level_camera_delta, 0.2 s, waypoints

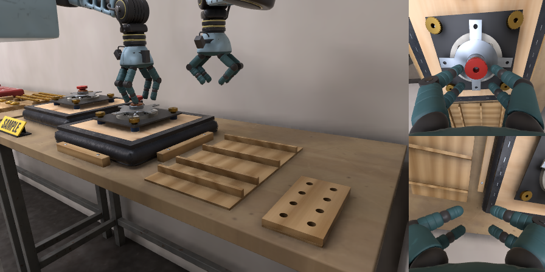R 25 105 788, 0 100 1, -90 0 45, 38, tips 19 -27 112, 19 27 111, -19 27 111, -19 -27 111. L -181 131 808, 0 100 0, 65 0 76, 45, tips 19 31 131, 19 -31 131, -19 -30 131, -19 30 131. Base. Camera 255, -1 30 95, 100 3 0

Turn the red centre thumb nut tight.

R500500500t500500500i500501500m500500500r500500500 L504500510500432500500t500500500i500499500m500500500r500500500 B500499500
